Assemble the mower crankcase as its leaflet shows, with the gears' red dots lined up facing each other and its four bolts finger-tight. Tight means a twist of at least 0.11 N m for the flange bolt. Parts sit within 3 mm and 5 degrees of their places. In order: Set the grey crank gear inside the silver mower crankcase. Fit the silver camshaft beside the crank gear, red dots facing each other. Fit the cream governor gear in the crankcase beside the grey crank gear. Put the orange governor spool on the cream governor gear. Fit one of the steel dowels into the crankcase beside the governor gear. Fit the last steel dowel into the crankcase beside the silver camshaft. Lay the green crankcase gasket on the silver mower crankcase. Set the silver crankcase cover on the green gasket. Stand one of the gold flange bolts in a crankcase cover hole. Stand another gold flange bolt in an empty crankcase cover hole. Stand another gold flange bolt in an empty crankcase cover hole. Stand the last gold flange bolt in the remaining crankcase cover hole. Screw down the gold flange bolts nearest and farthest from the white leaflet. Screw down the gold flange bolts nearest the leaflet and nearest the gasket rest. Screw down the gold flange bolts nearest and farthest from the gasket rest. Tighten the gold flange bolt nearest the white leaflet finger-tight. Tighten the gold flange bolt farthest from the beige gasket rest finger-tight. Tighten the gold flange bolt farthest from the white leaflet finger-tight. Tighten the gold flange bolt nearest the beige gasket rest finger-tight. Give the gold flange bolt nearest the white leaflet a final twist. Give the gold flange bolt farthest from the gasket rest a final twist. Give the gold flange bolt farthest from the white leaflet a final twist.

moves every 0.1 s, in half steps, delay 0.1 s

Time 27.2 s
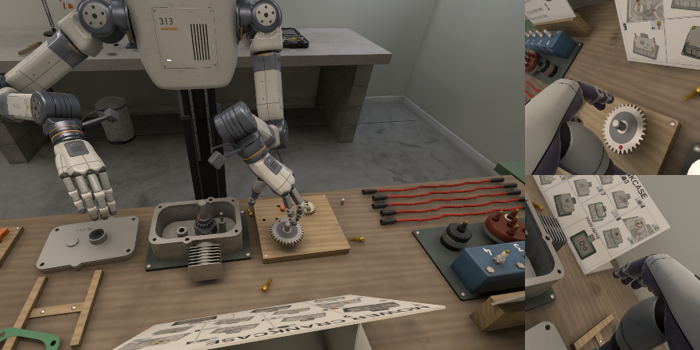C538 R418607357508594467569471433096t515488623i521606624m504606625r487607622l472604602e328584432 L514620365500600499408500539096t515510624i523396625m506396625r490460566l478461560e511615444

L545524498502464499500e484496494
L529514499500476500500
hold
L502500499
hold
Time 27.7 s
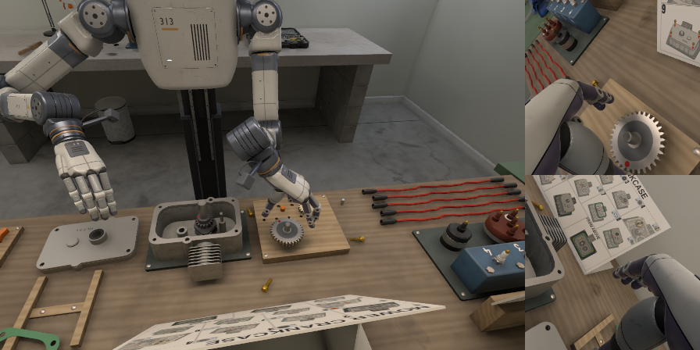C538 R418607357508594467569471433096t515488623i521606624m504606625r487607622l472604602e328584432 L522624365499600500402499520096t515510624i523396625m506396625r490460566l478461560e509615443

hold
hold
L503526493
L504548488
L500554490
L499538496
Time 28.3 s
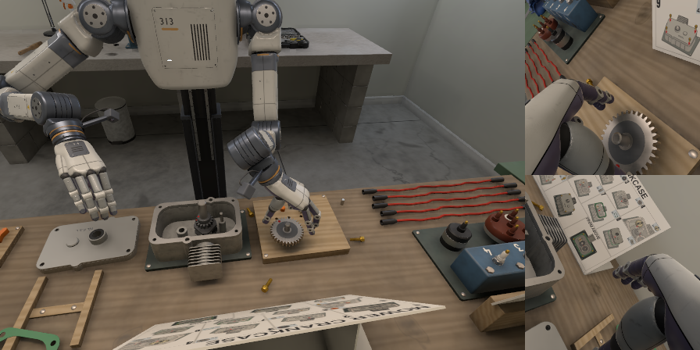C538 R418607357508594467569471433096t515488623i521606624m504606625r487607622l472604602e328584432 L522631363500600500402500520096t515510624i523396625m506396625r490460566l478461560e508616444

L500522500
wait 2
L500500500
hold
Lt500493501i500505501m500505500
hold
Lt500494500i500504500m500505500
